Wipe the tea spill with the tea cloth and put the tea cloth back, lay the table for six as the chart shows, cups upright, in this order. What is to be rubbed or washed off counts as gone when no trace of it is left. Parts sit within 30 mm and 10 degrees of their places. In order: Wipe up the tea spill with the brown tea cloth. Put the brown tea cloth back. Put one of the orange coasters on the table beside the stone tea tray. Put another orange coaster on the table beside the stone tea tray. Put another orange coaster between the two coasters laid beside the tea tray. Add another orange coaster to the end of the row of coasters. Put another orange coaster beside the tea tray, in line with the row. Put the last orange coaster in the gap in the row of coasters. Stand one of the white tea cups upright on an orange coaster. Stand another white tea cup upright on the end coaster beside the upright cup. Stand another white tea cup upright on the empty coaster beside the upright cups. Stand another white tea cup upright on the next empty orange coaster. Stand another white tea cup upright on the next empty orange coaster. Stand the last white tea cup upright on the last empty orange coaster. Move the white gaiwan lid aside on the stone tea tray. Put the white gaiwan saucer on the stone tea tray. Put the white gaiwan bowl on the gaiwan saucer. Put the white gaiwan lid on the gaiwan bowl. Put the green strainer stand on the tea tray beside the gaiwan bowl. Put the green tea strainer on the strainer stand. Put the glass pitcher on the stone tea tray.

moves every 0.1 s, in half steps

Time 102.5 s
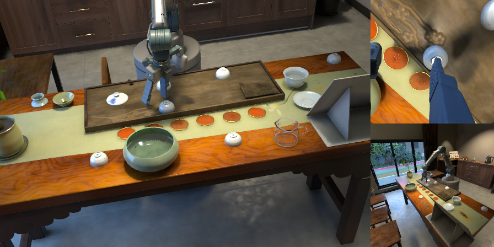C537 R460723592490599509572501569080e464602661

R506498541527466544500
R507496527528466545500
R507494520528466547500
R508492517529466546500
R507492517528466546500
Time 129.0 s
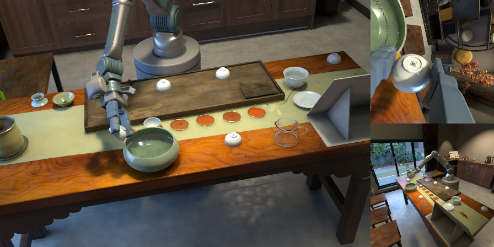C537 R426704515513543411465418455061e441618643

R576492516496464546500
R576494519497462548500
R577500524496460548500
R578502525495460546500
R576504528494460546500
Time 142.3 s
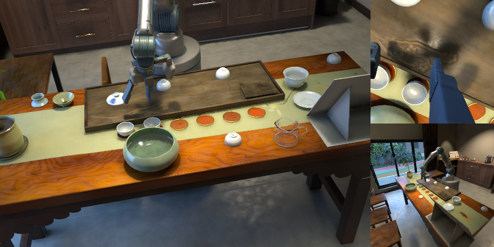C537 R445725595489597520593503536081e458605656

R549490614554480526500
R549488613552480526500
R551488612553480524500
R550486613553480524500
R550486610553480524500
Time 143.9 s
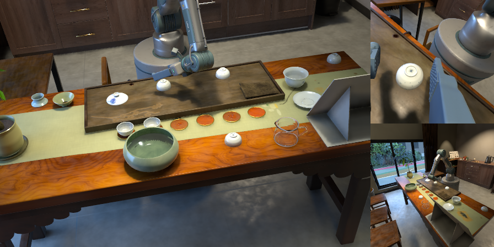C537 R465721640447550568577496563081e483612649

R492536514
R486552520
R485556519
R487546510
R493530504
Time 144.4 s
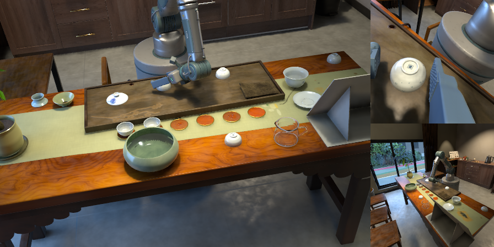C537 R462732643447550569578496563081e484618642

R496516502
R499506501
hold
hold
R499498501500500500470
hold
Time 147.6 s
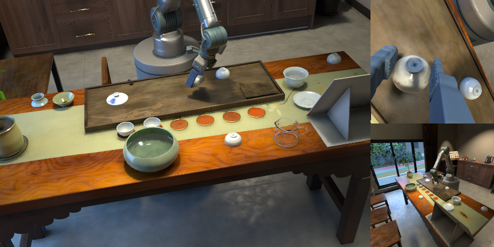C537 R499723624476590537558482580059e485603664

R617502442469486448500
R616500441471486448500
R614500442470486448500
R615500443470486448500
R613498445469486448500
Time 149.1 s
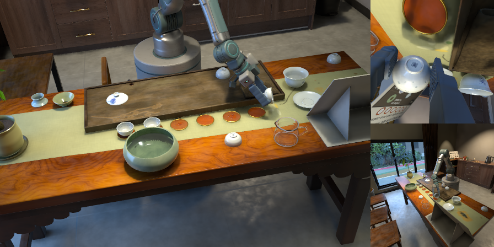C537 R566732590565575489515501599059e495613653

R500564500
R498544502
R496522503
R496508503
hold
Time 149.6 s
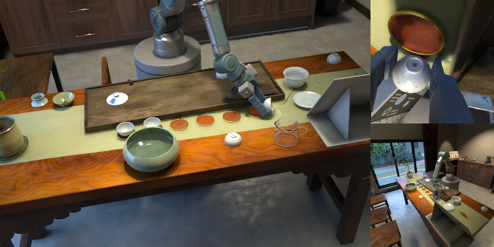C537 R566742590566574489516501599059e497618647

R500500502500500500523
hold
hold
hold
hold
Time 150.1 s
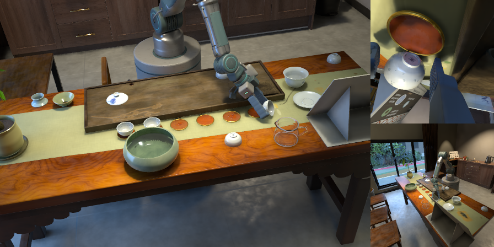C537 R567742590566574489516501599082e497618647

hold
hold
R498496502
R499496504500500502500
R499496506501500508500
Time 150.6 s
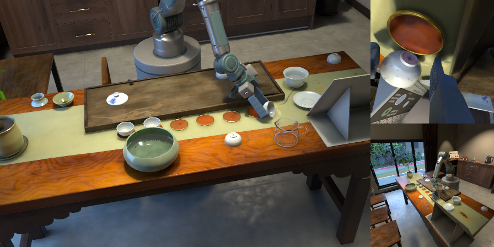C537 R566742590566574489516501599082e497618647

R501496508502500512500
R501496506505500517500
R501498504505500521500
R500498502506500525500
R502498502506500527500
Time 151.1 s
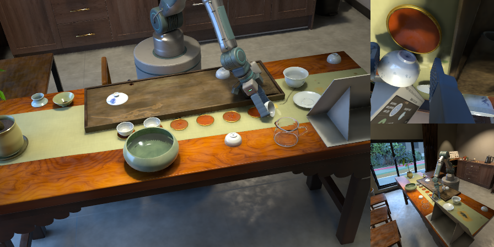C537 R567742591553584493516499599082e500617650

R502496502506500527500
R500498502507500529500
R498498502508500533500
R498498500508502537500
R498498502509502543500
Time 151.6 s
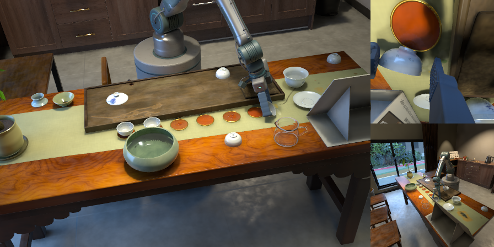C537 R567742592529596499516496599082e506619651

R498498502511500549500
R498498502511500553500
R498498500511502553500
R496498503511502551500
R496498503511500547500
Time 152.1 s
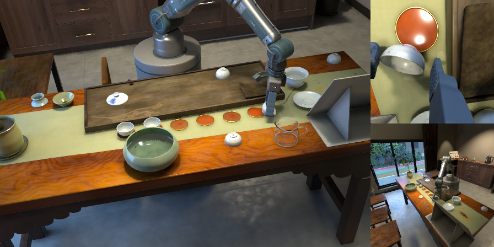C537 R567742592487599508520494598082e520633648

R497498505509500535500
R498498502506500521500
R496496503504500509500
R496498503501500504500
hold
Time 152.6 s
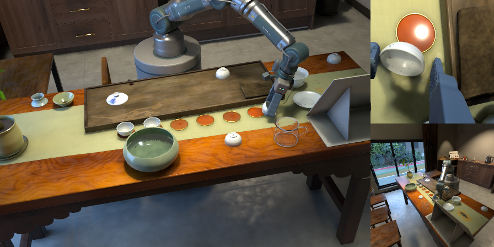C537 R567742592470594513521494598082e527642646

hold
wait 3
R496498499
hold
hold
hold
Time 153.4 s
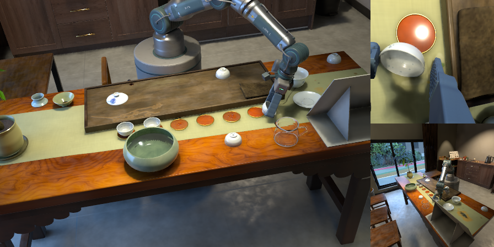C537 R567742592469594513521494598082e527642646

R498496498502500502500
R497496494503502504500
R496498491503504506500
R496498489503506507500
R496498491504504507500
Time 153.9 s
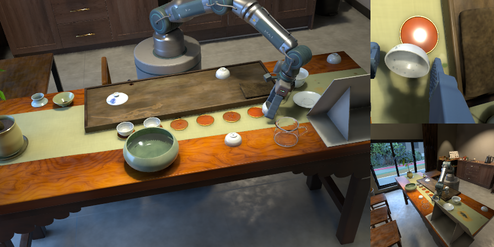C537 R567742590466593516524492597082e528647644

R496498493501502506500
hold
hold
hold
R498498500500500500473
hold
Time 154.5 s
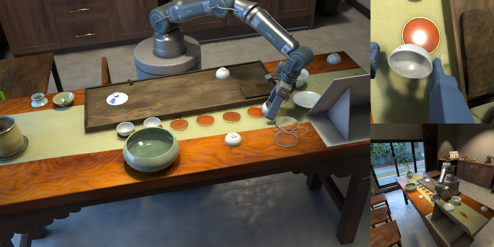C537 R567742589464592516525493597082e529650643

hold
R497496503
hold
hold
R498496500
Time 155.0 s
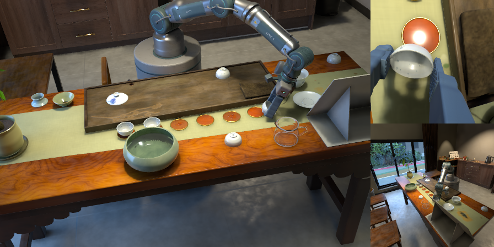C537 R567742589464592516525493597065e529650643

R498492500
R498482500
R498470500
R498466500
R498470500
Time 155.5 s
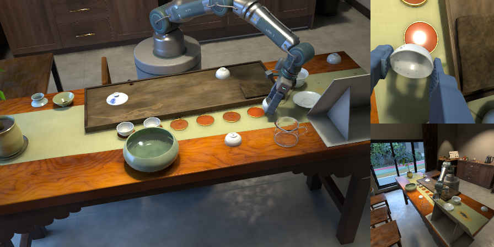C537 R567737589464592516525493597065e528648644

R498480500
hold
hold
hold
R488494501500502498500
R473492498497506495500
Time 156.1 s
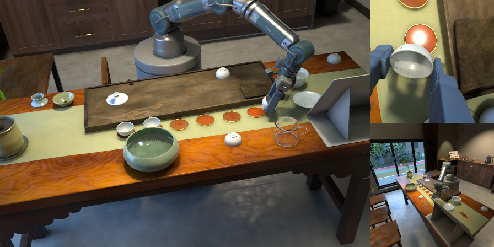C537 R566735589465592516526493596065e527647644

R449490493493510487500
R428492490490516482500
R404494488486520477500
R389496485482524474500
R380494482481526470500
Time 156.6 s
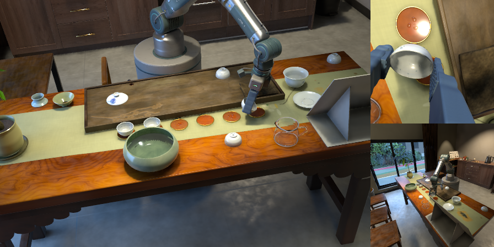C537 R547735586481598511538497593065e511626647

R381494482482526471500
R383496483481524473500
R385498482482524473500
R385496482483524473500
R382496481481526474500
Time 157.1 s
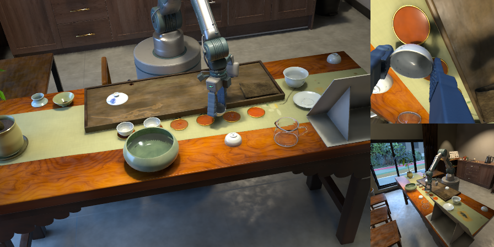C537 R515734581510599495558498581065e487611652

R384494482482526474500
R388496484482524473500
R394498484482524476500
R400502485484522479500
R421512488487518484500
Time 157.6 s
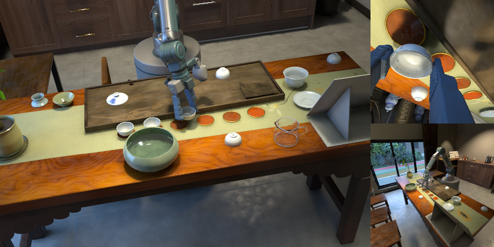C537 R488735576528593477573495568065e468605655

R445522492490512488500
R472528499495506493500
R487526502
R499516502
R502506501
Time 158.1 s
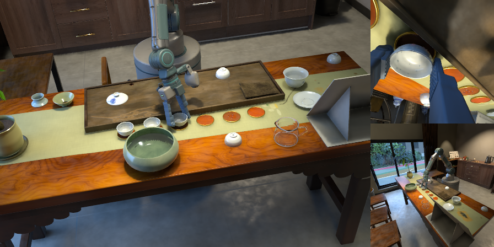C537 R482741575531591473575494565065e463608651

hold
R500498503498500499513
hold
hold
hold
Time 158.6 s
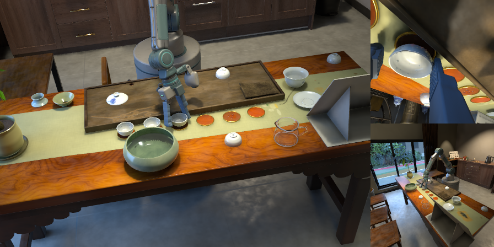C537 R482741575531591473575494565078e463608651

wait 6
R503498505
hold
hold
hold
R502494501
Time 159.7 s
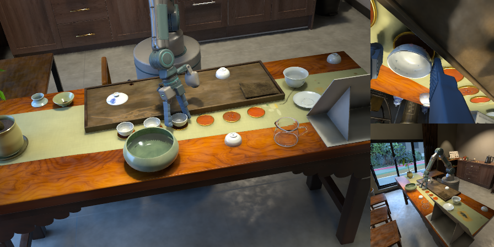C537 R483741576531591473575494565078e463608651

R502488504
R501474506
R499462507
R498448509500500503500
R498442509501498506503
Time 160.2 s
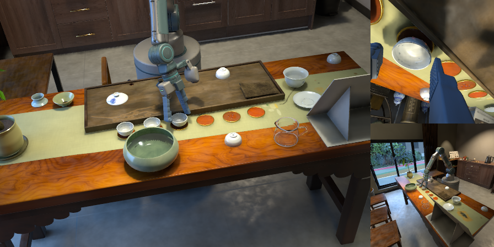C537 R483735577531591473575494565078e463605656

R506448502503490513500
R514464496505484519500
R525482487506478529500
R529494484506472537500
R535500478506468541500
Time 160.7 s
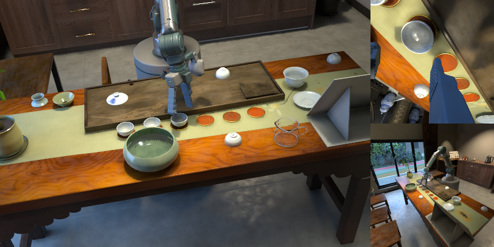C537 R487727575516597480565505576081e469603659

R536502478506466545500
R537500476506466545500
R539500476507466548500
R539500475505466547500
R539500475507464548500
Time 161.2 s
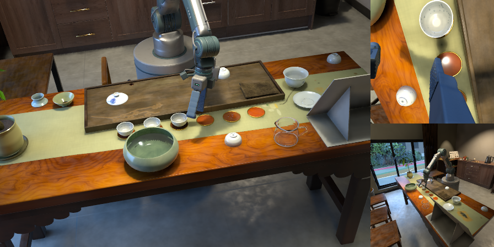C537 R496728568482597486535520592081e483610651

R539498474506464547500
R539498472507464546500
R540498473506464548500
R539498472505464548500
R541498472506464548500
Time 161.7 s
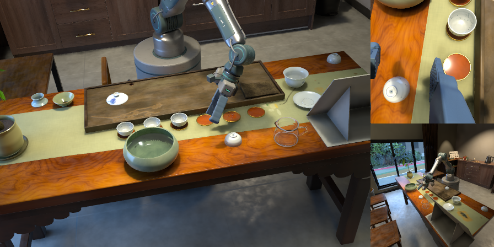C537 R506728561450584481496520598081e500623644

R540496471507464548500
R542496470506464548500
R542496471506464549500
R539496474505468545500
R533496475505470538500
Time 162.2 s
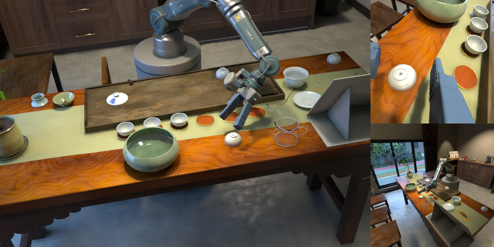C537 R517727553428561467462505592081e516638640

R524496481502478529500
R514498489502486519500
R507498495
R500498500501498503500
hold
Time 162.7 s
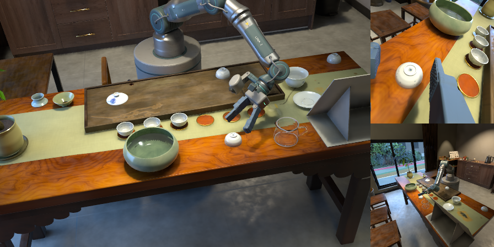C537 R521727550424550460451496587081e521644640

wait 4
R494498501
hold
hold
hold
R494510498
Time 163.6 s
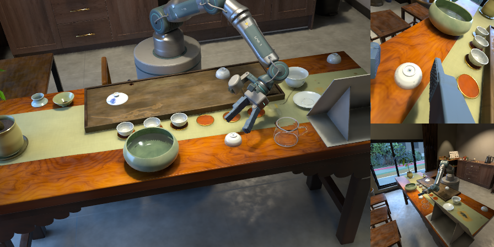C537 R520727550424550460451496587081e520644639

R489526495
R483548489
R482558488
R486554488
R493536493
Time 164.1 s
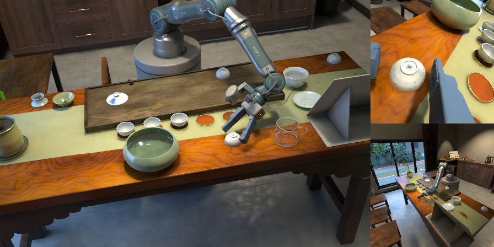C537 R517738548423550460452496587081e521651635

R498518496
R498510499
hold
R500500500
hold
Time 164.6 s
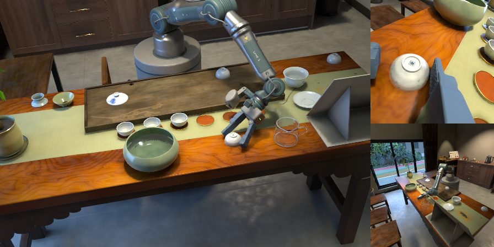C537 R517742547424550460452496587081e521653634

R499496502500500500470
hold
hold
hold
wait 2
R499496502
